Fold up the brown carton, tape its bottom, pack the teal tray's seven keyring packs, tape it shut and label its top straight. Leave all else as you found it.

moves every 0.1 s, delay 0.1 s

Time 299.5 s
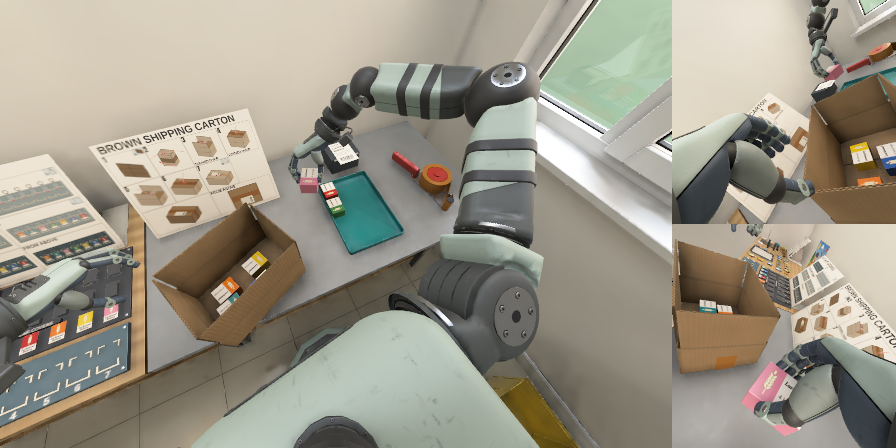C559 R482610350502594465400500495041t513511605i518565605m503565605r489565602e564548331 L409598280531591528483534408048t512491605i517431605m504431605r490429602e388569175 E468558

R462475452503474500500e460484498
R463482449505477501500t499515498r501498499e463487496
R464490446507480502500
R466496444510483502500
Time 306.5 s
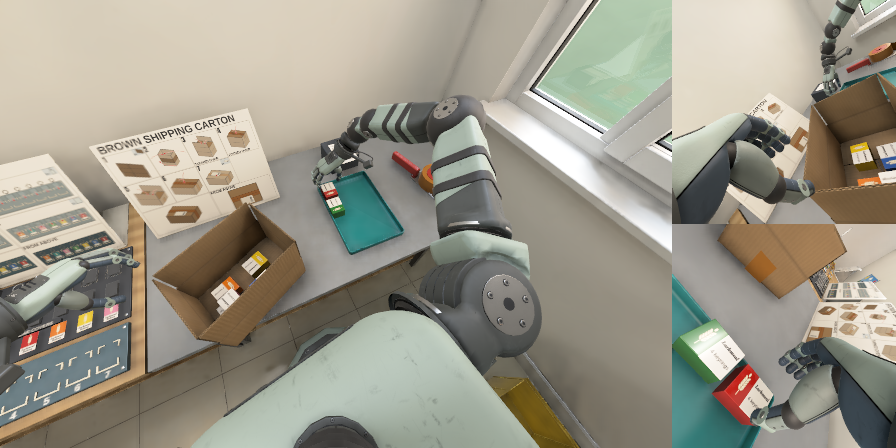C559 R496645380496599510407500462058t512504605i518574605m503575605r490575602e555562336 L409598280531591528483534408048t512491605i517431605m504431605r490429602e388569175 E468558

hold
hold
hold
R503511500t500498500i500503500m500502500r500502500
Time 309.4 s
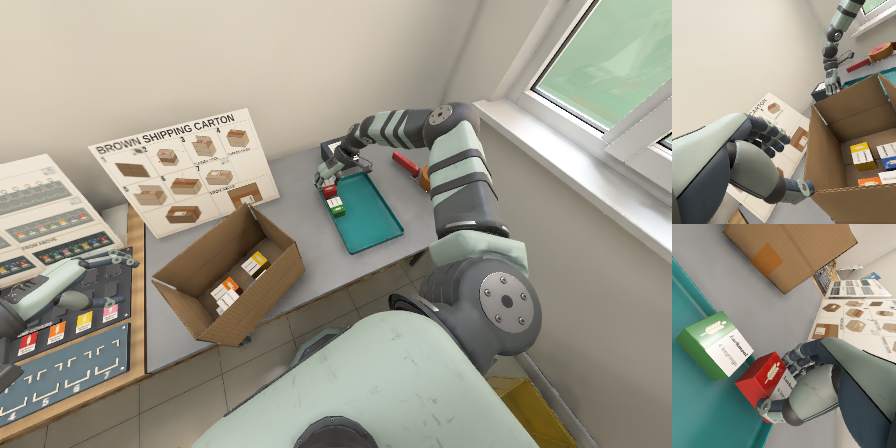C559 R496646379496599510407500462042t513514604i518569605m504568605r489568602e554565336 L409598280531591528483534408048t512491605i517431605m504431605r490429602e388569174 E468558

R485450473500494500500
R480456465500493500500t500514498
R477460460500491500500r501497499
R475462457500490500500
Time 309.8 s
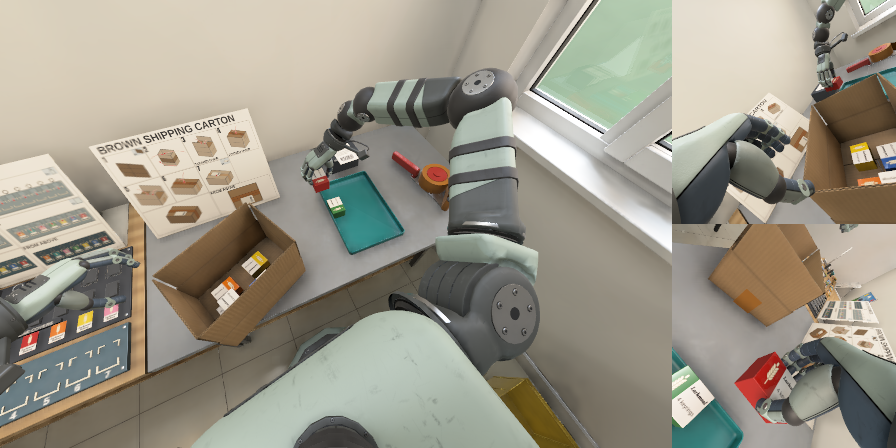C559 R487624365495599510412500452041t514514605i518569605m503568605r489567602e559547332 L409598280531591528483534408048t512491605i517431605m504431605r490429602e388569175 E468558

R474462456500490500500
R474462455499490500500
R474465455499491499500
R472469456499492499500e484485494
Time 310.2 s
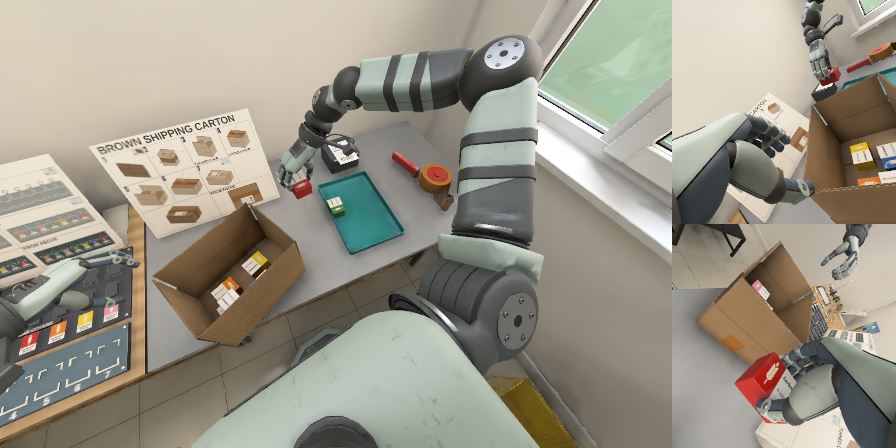C559 R477610348494599509419500441041t514514605i518569605m503568605r490567602e557540329 L409598280531591528483534408048t512491605i517431605m504431605r490429602e388569175 E468558

R469475455499493498500e478488496
R467482455499495497500e471489496
R463490454499497496500e464491496
R460498453498498495500e456495495
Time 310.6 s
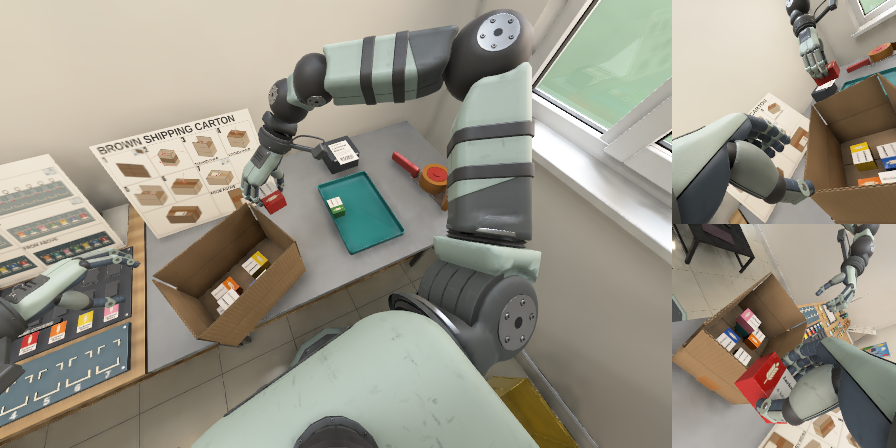C559 R462600328497600507425503434041t514514605i518569605m503568605r490567602e548533326 L409598280531591528483534408048t512491605i517431605m504431605r490429602e388569175 E468558

R459502453498499494500e451498493
R459505455499500494500e449501490
R462510458499499495500
R467519464
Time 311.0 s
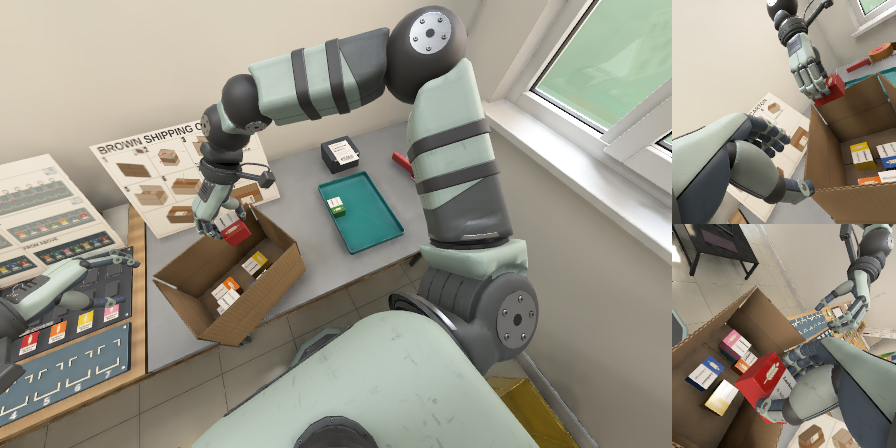C559 R442603306508600505427509432041t514514605i518569605m503568605r490567602e523532322 L409598280531591528483534408048t512491605i517431605m504431605r490429602e389569175 E468558

R473529471500497501500
R478540478500496504500
R482548484500495506500t499514497m500495500r500498500
R485553488501494508500
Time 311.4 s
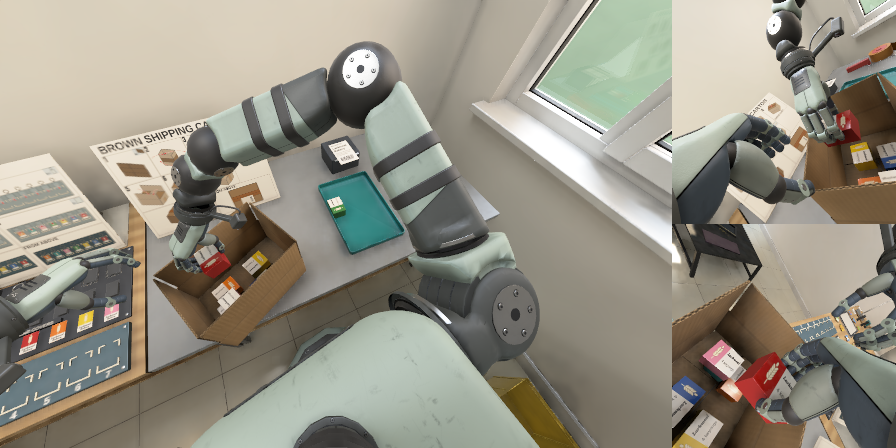C559 R432617297505600505430507429041t514514605i518569605m503568605r490567602e512538320 L409598280531591528483534408048t512491605i517431605m504431605r490429602e389569175 E468558

R487553490501493508500e481538504
R490549492501494507500e483538503
R494542495501496506500
R497535497
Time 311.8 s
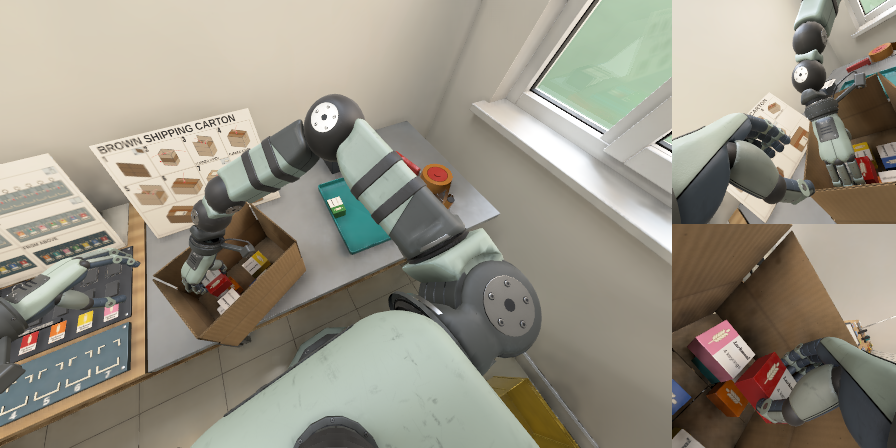C559 R426639293494600506436501423041t513515604i518569606m503568606r489568602e503553321 L409598280531591528483534408048t512491605i517431605m504431605r490429602e389569175 E468558

R500524498
R501510499500500501500
hold
hold
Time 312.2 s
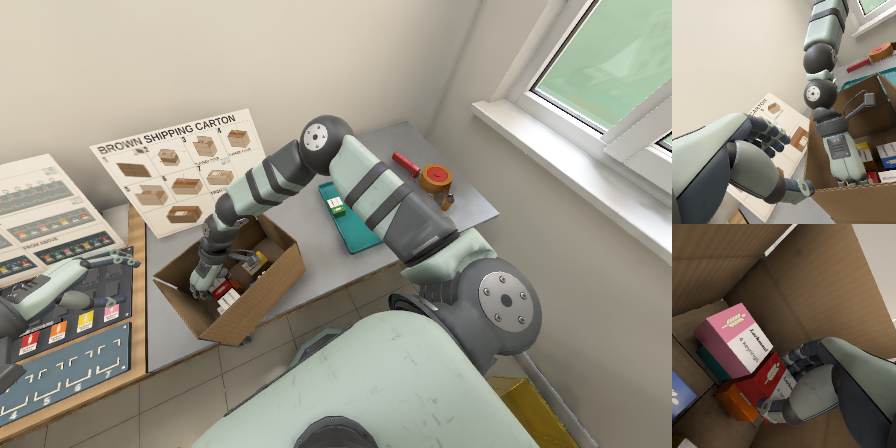C559 R425648292492599506437500422041t513514604i518569606m503568606r489568602e500561321 L409598280531591528483534408048t512491605i517431605m504431605r490429602e389569175 E468558

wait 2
Rt499510498i500495499m500496499r500498500
Rt500503500i500498500m500499500r500499500
Rt500499500i500501500m500501500r500501500
hold
Ri500501500m500501500r500502500
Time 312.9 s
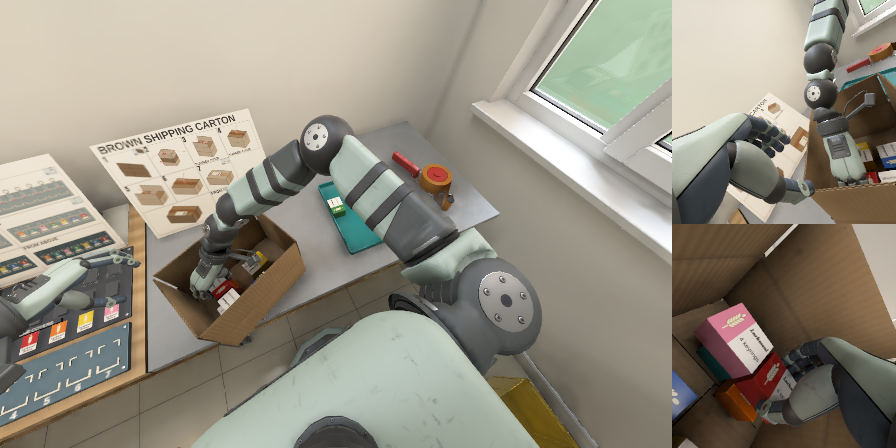C559 R425648292492599506437500422043t513513605i518569605m503568605r489568602e500561321 L409598280531591528483534408048t512491605i517431605m504431605r490429602e389569175 E468558

Rt500499500i500502500m500501500
Rt500497500i500503500m500503500r500503500
Rt500491500i500506500m500506500r500506500
Rt500492500
Rt500495500i500502500m500503500
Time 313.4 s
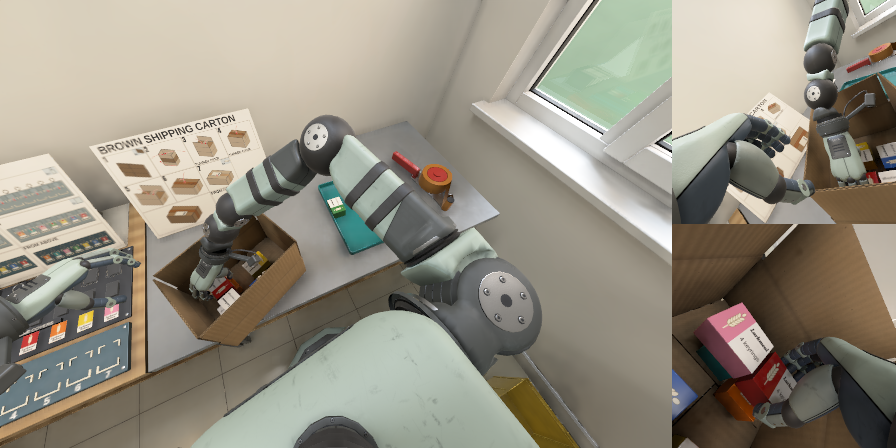C559 R425648292492599506437500423054t513507605i518574605m503573606r489573602e500561321 L409598280531591528483534408048t512491605i517431605m504431605r490429602e389569175 E468558

R502495500
R505472503500502498500
R510448506500504495500
R514437507499505493500e518460499
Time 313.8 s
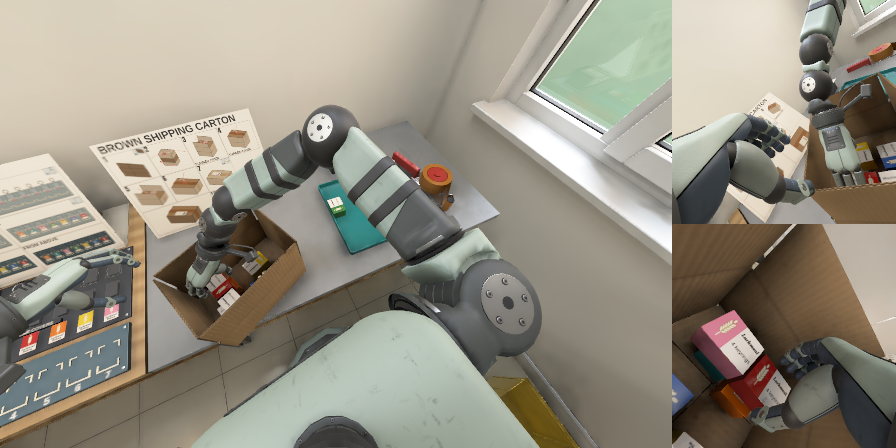C559 R426640293494600506435501424058t513504605i518575605m503575605r489575602e502557321 L409599280531591528483534408048t512491605i517431605m504431605r490429602e389569175 E468558

R516437508499506492500e521463498
R519442513499509492500
R523449518499512492500
R527459524499515494500
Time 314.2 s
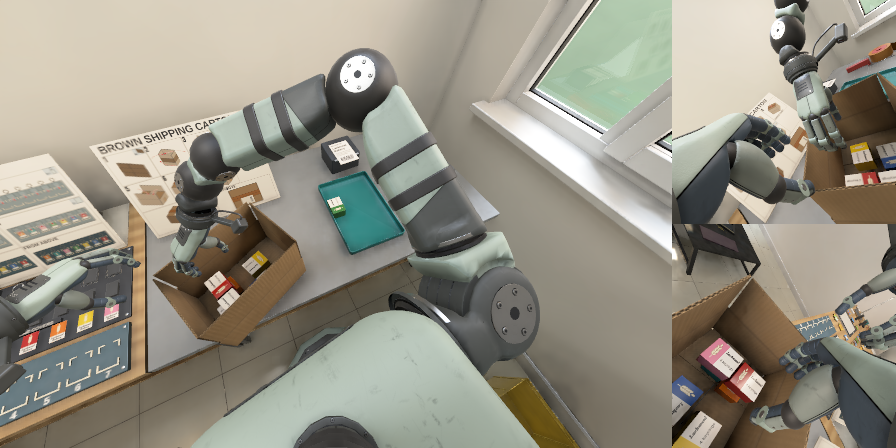C559 R435611299508600504426509434058t513504605i518575605m503575605r489575602e515536321 L409598280531591528483534408048t512491605i517431605m504431605r490429602e389569175 E468558

R531468530499519495500
R537478537499523496500
R541486542500527497500
R543493546500529498500e546499508
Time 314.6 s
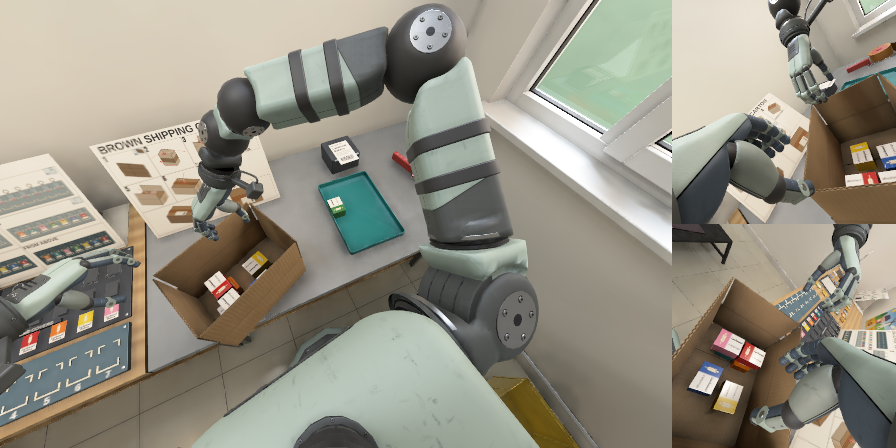C559 R448601312513599500410512457058t513504605i518575605m503575605r489575602e528531323 L409598280531591528483534408048t512491605i517431605m504431605r490429602e389569175 E468558

R543498546501530498500e544503507
R542505544501531497500e539505505
R541511542501532497500
R539518538501533497500
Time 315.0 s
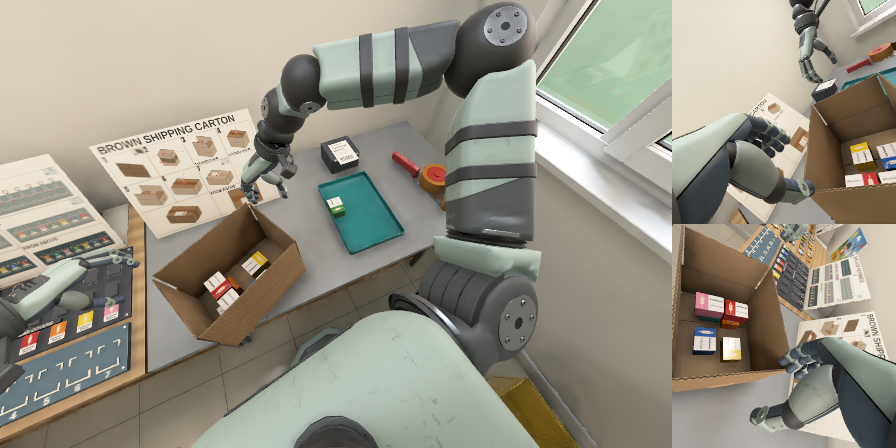C559 R466602332515599493401515502058t513504605i518575605m503575605r489575602e547531325 L409598280531591528483534408048t512491605i517431605m504431605r490429602e388569175 E468558

R538525535501534498500
R536532532501534498500
R535536530501534497500
R534538529501535497500
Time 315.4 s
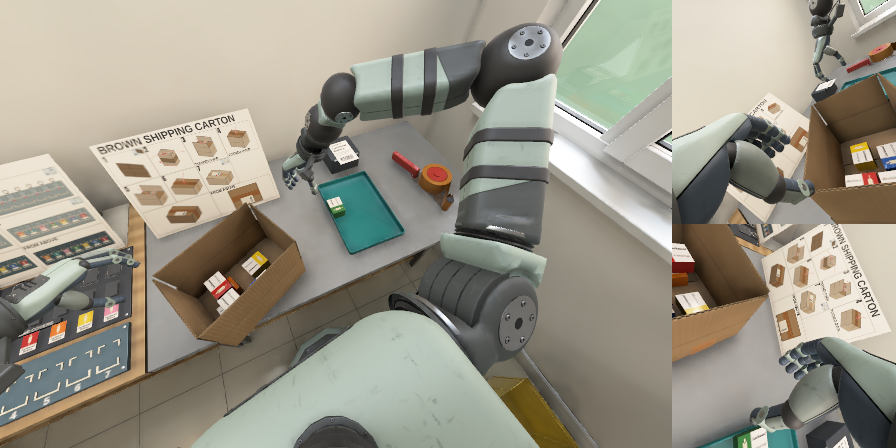C559 R482614347513598486416519551058t513504605i518575605m503575605r489575602e559536327 L409598280531591528483534408048t512491605i517431605m504431605r490429602e388569175 E468558

R534538529501535498500e505521509
R533539527501533498500
R530542525501530498500
R524547520501524498500
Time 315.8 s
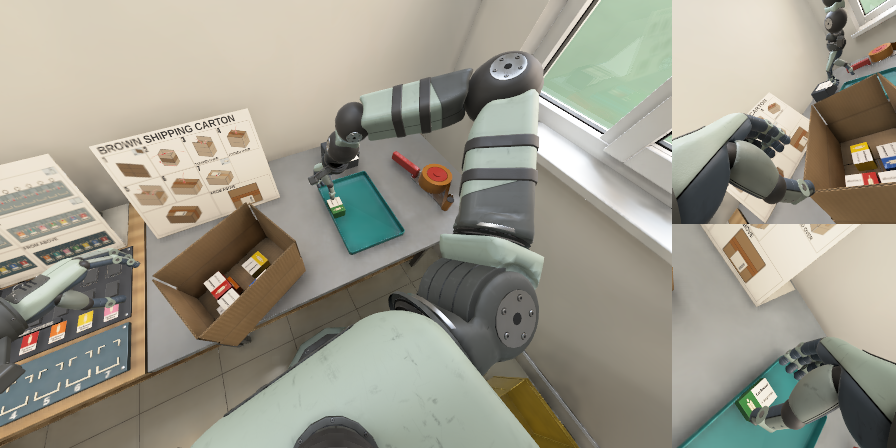C559 R496632359508598481453521586058t513504605i518575605m503575605r489575602e562544330 L409598280531591528483534408048t512491605i517431605m504431605r490429602e388569175 E468558

R517547514501517498500
R509529507501509499500
R503509501
hold
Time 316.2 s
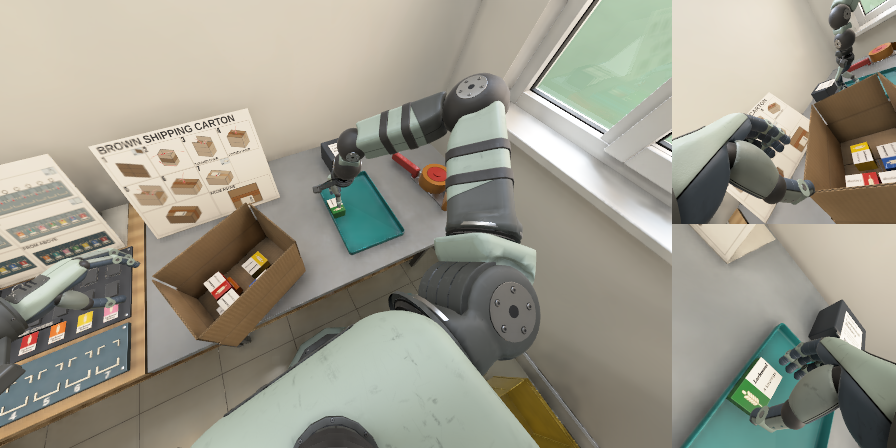C559 R503647364506598480473521594058t513504605i518575605m503575605r489575602e558552333 L409598280531591528483534408048t512491605i517431605m504431605r490429602e388569174 E468558

hold
hold
hold
R499512499500495500500t500496500i500503500m500503500r500504500
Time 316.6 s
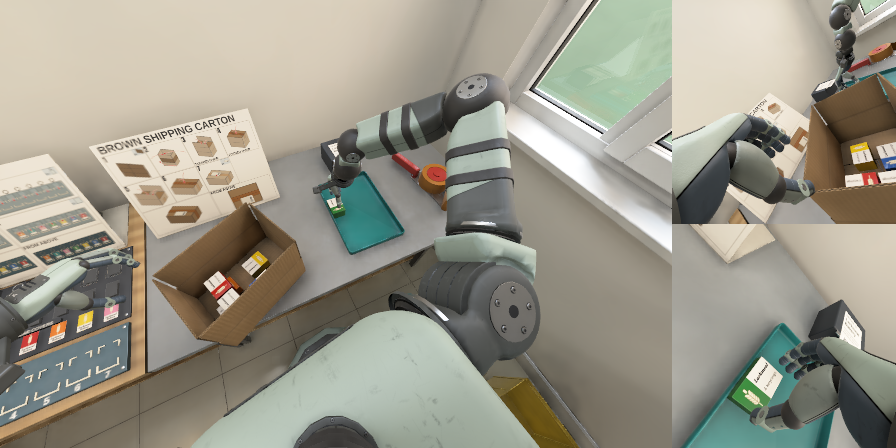C559 R502647364506598480473521594058t513504605i518575605m503575605r489575602e558552334 L409598280531591528483534408048t512491605i517431605m504431605r490429602e388569175 E468558

R499523497500491500500t500493500i500506500m500507500r500507500
R500528497500493501500t500490500i500509500m500509500r500509500
R501526498500497501500
R501516499
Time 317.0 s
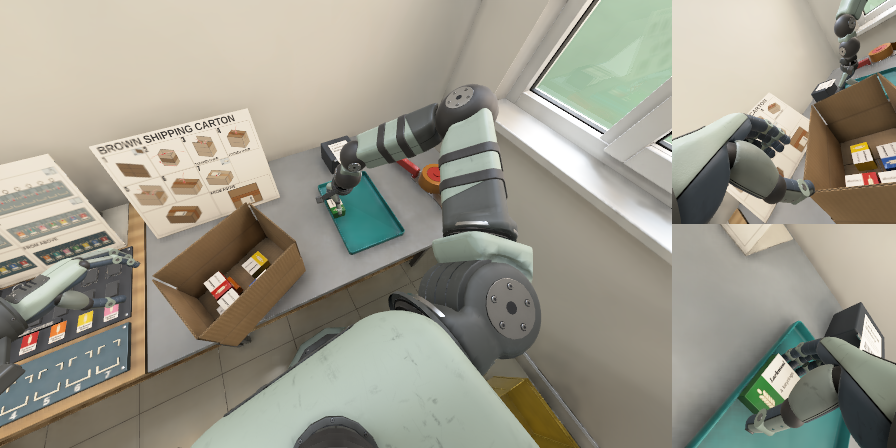C559 R502657364507598481464521591075t513496605i518583606m503582606r489583602e557557335 L409598280531591528483534408048t512491605i517431605m504431605r490429602e388569175 E468558

R500505499
R500500499500500500500
hold
Rt500502500i500499500m500499500r500498500
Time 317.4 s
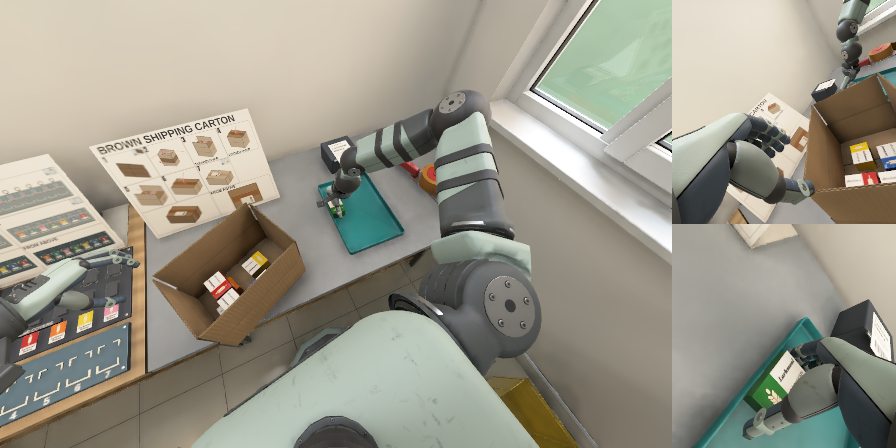C559 R502660364508598481464520591078t513493604i518585605m503584605r489585602e556559336 L409598280531591528483534408048t512491605i517431605m504431605r490429602e388569175 E468558

Rt500505500i500495500m500495500r500495500
R501500499
Rt500504500i500496500m500495500r500495500
Rt500504500i500496500m500495500r500495500
Rt500504500i500496500m500495500r500495500
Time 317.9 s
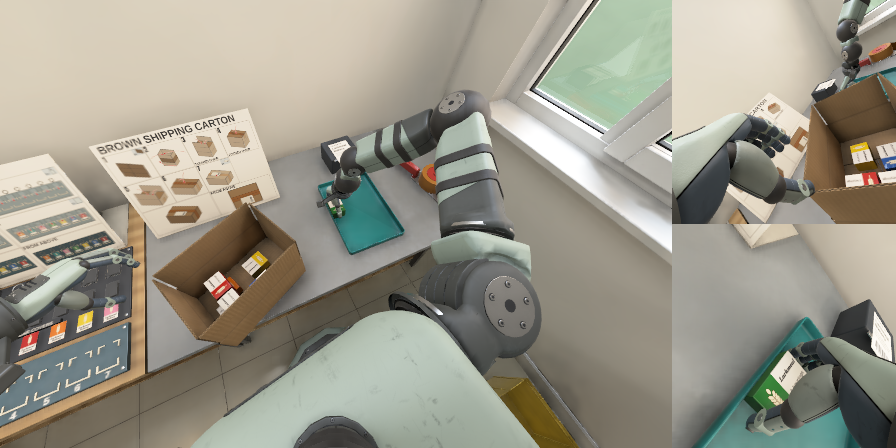C559 R502660364508598481464521591068t513499605i518580606m503579605r489580602e556559336 L409598280531591528483534408048t512491605i517431605m504431605r490429602e388569175 E468558

Rt500504500i500496500m500495500r500495500
Rt499499500i500496500m501500500r500495500
Rt499501500i500501500
Rt500507501i500498500m500499500r500499500
Rt500514500i500495500m500496499r500498500
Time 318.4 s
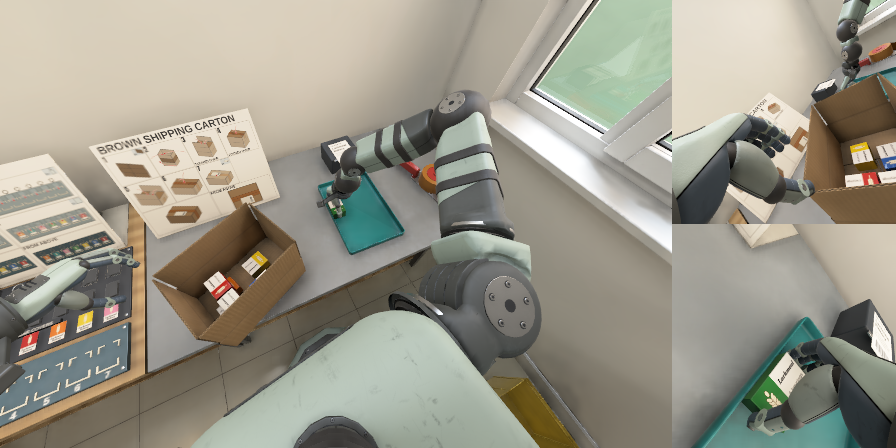C559 R502660364508598481464521591064t513500604i518576606m504576605r489574602e556559336 L409598280531591528483534408048t512491605i517431605m504431605r490429602e388569175 E468558

Rt500517500i499492500
R500495499t500515500m500496500
R499474499500498500500i500492500m500495500e508487496
R497451497500495500500m500494500e514476492
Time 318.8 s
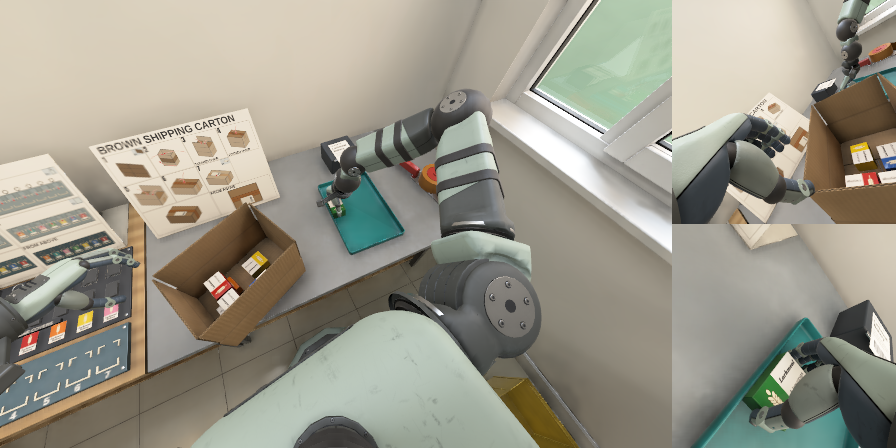C559 R502655363508598481463521591059t513503605i517575605m504576605r489575602e557557335 L409598280531591528483534408048t512491605i517431605m504431605r490429602e388569174 E468558

R493444492500490500500
R488449487500484500500
R482457483500476500500
R477462479500471500500
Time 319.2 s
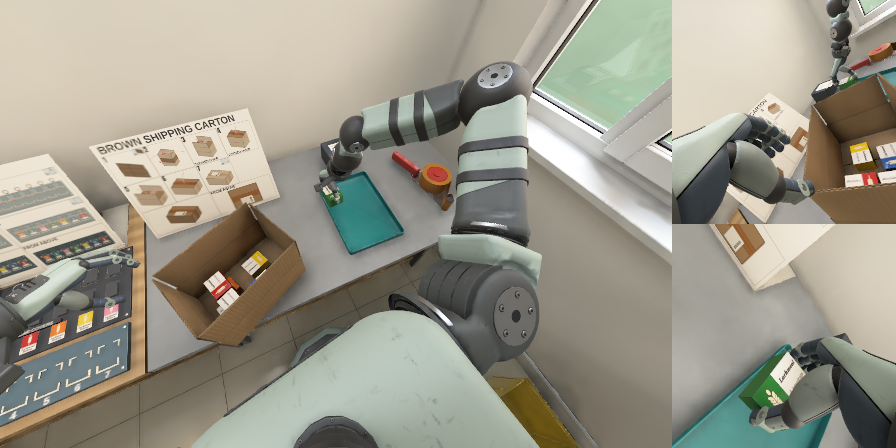C559 R496633359512598484442520579059t513503605i518575605m504575605r489574602e562545331 L409598280531591528483534408048t512491605i517431605m504431605r490429602e388569175 E468558

R474464477499468500500
R473465476499466500500
R473466476500465500500e489486495
R474466475500466500500e486486495
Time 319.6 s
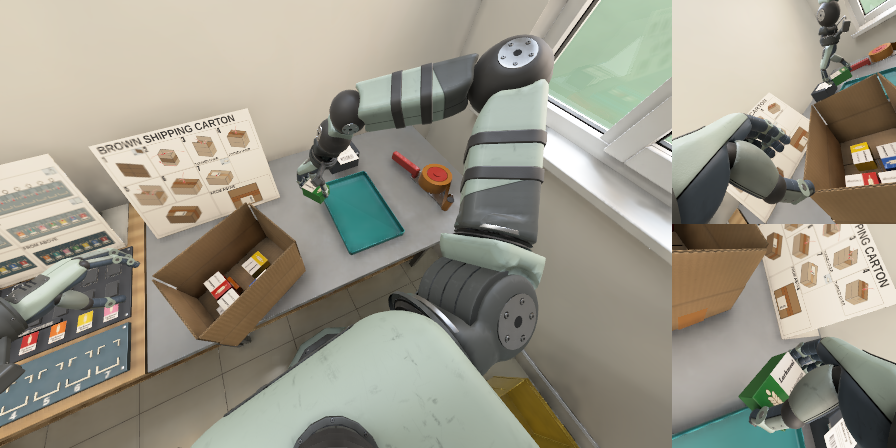C559 R486620350518598490414521547059t513503605i518575605m504575605r489574602e560539328 L409598280531591528483534408048t512491605i517431605m504431605r490429602e388569175 E468558

R474466475500466500500e483485495
R474467475500466500500
R472471472499468501500
R470477468498469501500
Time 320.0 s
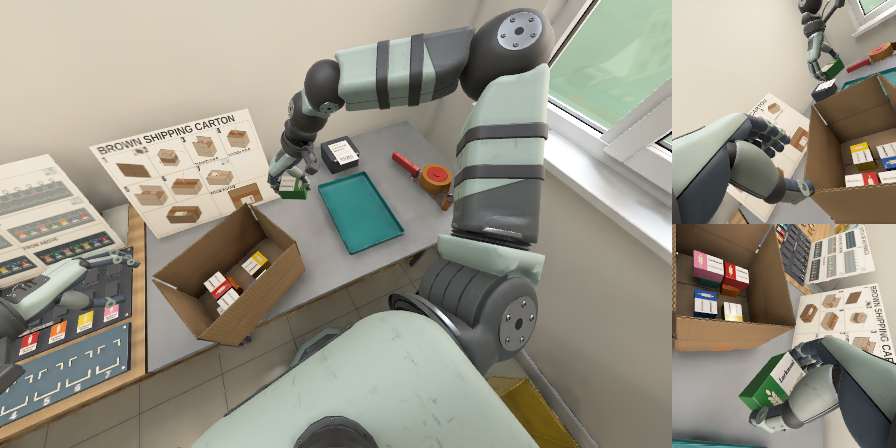C559 R474606339521598501402521498059t513503605i518575605m504575605r489574602e553533325 L409598280531591528483534408048t512491605i517431605m504431605r490429602e388569175 E468558

R468485464497471502500
R466492460497474502500
R465499456496476503500
R464506455496478503500
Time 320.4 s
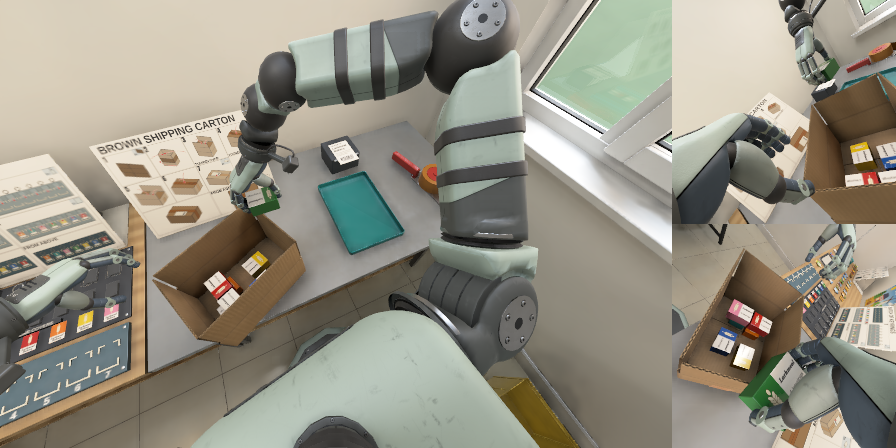C559 R459600323517598506412518457059t513503605i518575605m504575605r489574602e540529323 L409598280531591528483534408048t512491605i517431605m504431605r490429602e388569175 E468558

R469516461497481502500e462514500
R475526470498484502500e465518501
R483539481500487501500e468520502
R490548489502489500500
